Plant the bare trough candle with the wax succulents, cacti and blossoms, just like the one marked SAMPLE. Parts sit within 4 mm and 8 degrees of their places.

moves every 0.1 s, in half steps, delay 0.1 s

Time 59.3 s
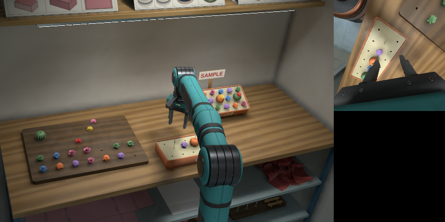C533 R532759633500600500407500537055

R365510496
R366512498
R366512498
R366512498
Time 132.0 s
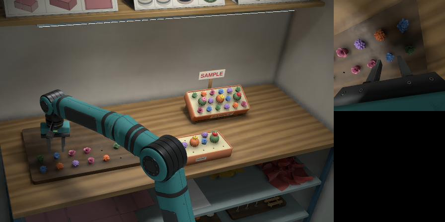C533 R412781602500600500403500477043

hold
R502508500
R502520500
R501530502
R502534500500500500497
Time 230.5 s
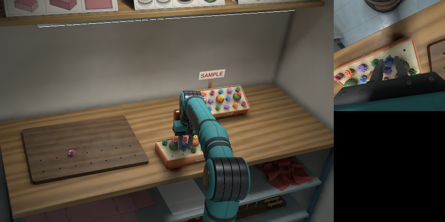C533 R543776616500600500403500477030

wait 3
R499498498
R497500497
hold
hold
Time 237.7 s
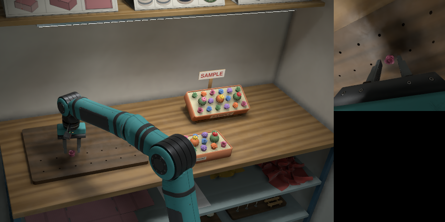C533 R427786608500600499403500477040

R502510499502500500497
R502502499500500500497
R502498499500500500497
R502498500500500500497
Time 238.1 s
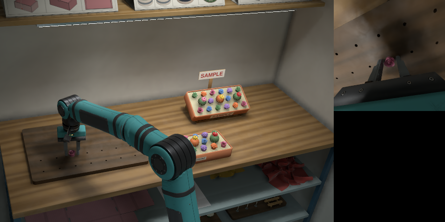C533 R426789608500600500403500477034

R502498499500500500497
R502496499500500500497
R502496499500500502497
hold
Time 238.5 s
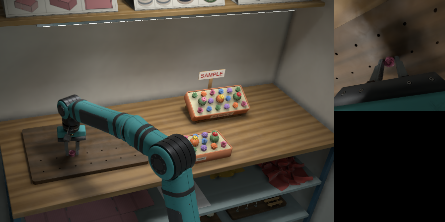C533 R427789609500600500403500477030

R502498499500500500497
hold
hold
hold
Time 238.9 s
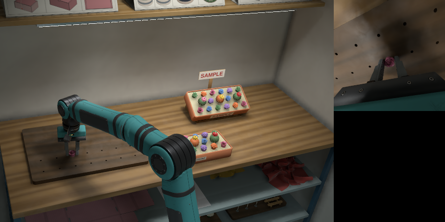C533 R427789609500600500403500477030

R502496499500500500497
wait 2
R502476499
R502452499
R509416498
R521396499
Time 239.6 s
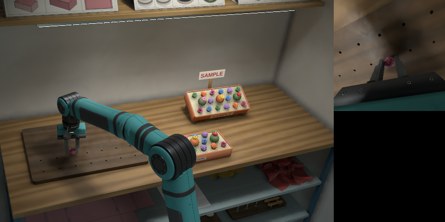C533 R427784609500600500403500477030

R558406499
R596430502
R625462503
R637480502
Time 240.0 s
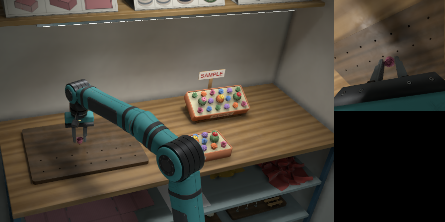C533 R437770609500600500403500477030

R639494502
R639498502
R639500502
R642498501
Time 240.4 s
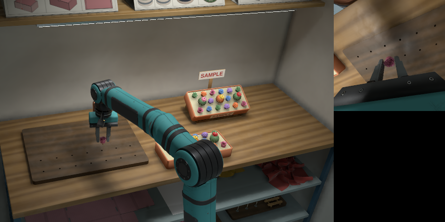C533 R461769610500600500403500477030

R642498501
R642498501
R639500502
R639500502
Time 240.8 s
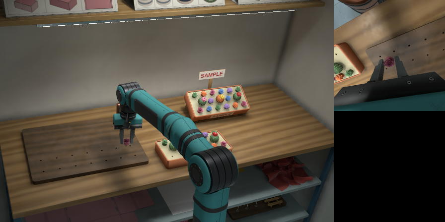C533 R485769610500600500403500477030

R639500502
R641500503
R641500503
R637500504
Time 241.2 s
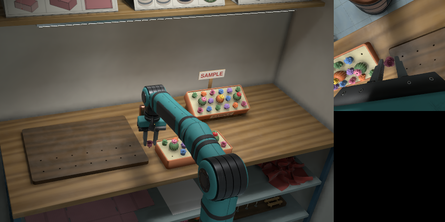C533 R510770611500600500403500477030

R621508502
R600520501
R564530501
R531534499
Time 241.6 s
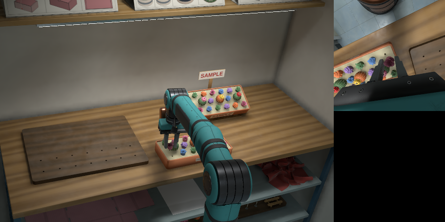C533 R530772611500600500403500477030

R508524500
hold
hold
hold
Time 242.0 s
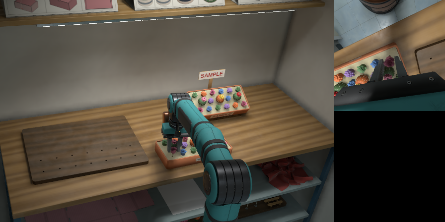C533 R532776611500600500403500477030

hold
hold
R499498498
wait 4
R499502498
R499508498
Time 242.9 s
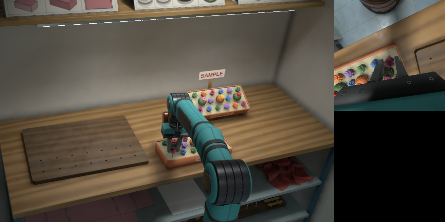C533 R532776611500600500403500477030

R500512498
R500512500
R500512500
R500512498
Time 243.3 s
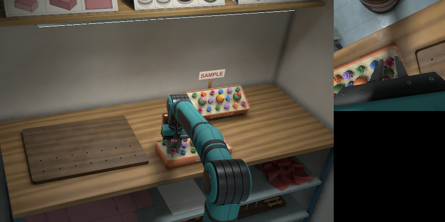C533 R532778611500600500403500477030

R500512498
R500512498
R500512498
R500508498
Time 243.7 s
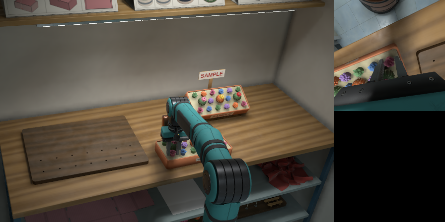C533 R532781611500600500403500477030

R500504498
hold
hold
R500500498500500500508
hold
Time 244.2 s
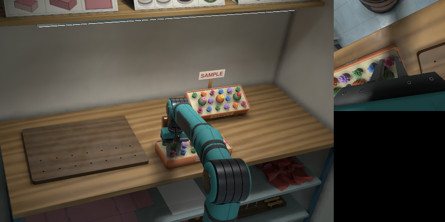C533 R532782611500600500403500477030

R500498498
hold
hold
hold
R500478498
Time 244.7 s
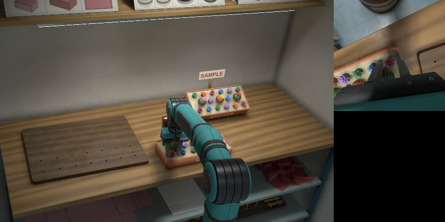C533 R532782611500600500403500477038

R500456498
R500422498
R502396500500500500540
R511380513502500500540
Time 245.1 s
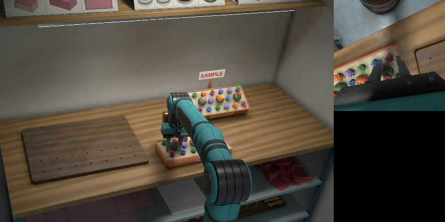C533 R532774611500600500403500477038

R525380524500500500540
R538400538500500500521
R545422546
R540448540
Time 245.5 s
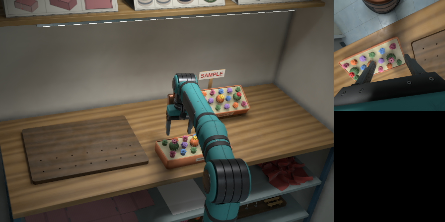C533 R536754616500600500403500477080

R530466530
R517480516500500500500
hold
hold
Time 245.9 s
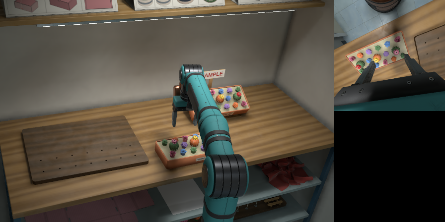C533 R541749621500600500403500477080

hold
hold
hold
R500498498
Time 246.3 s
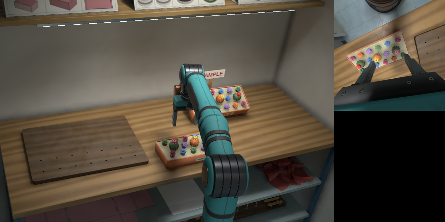C533 R541749621500600500403500477080

hold
hold
hold
hold
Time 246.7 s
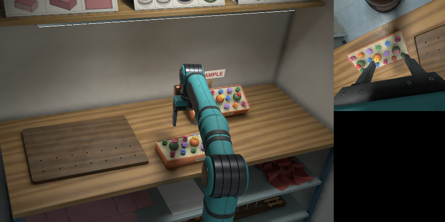C533 R541749621500600500403500477080

done
